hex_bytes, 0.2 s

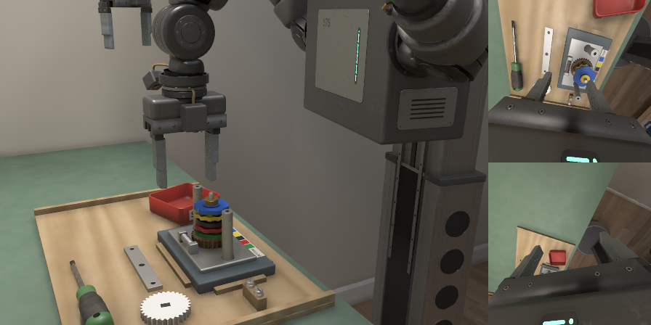R -257 70 1119, 0 100 0, 49 0 87, 110. L -85 238 690, -1 100 0, 89 0 46, 66. Camera 1239, 0 30 95, 100 0 0

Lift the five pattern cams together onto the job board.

8008008008008008000007DC91A8E5800800800654
